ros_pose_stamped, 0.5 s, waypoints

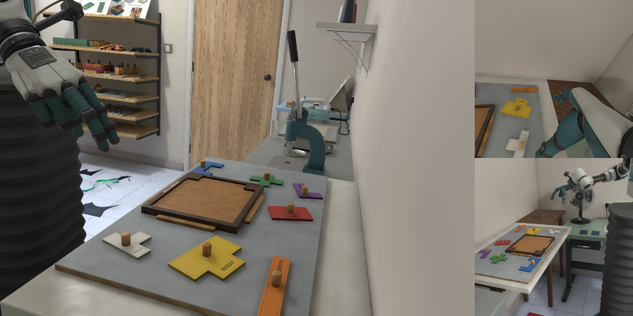R 440 -390 1072, 32 19 -93, 73 -67 11, 96, tips 15 -12 123, 24 105 124, 6 106 125, -10 40 67, -22 39 60. Base. Camera 687 -858 1204, -6 95 -30, 99 8 8
pose: {position: {x: 0.4395, y: -0.3897, z: 1.0719}, orientation: {x: -0.894, y: -0.406, z: -0.188, w: 0.022}}
gripper: {position: 0.0960}
thumb: {thumb_x: 0.0151, thumb_y: -0.0123, thumb_z: 0.1230}
index: {index_x: 0.0238, index_y: 0.1054, index_z: 0.1243}
middle: {middle_x: 0.0061, middle_y: 0.1063, middle_z: 0.1253}
ring: {ring_x: -0.0097, ring_y: 0.0398, ring_z: 0.0667}
little: {little_x: -0.0216, little_y: 0.0393, little_z: 0.0597}
base: {forward: 0.0000, left: 0.0000, turn_left: 0.000}

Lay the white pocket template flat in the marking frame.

pose: {position: {x: 0.4428, y: -0.4456, z: 0.9959}, orientation: {x: -0.963, y: -0.105, z: -0.237, w: 0.071}}
thumb: {thumb_x: 0.0149, thumb_y: -0.0120, thumb_z: 0.1231}
index: {index_x: 0.0231, index_y: 0.1056, index_z: 0.1243}
middle: {middle_x: 0.0059, middle_y: 0.1063, middle_z: 0.1253}
ring: {ring_x: -0.0098, ring_y: 0.0398, ring_z: 0.0665}
little: {little_x: -0.0215, little_y: 0.0393, little_z: 0.0596}
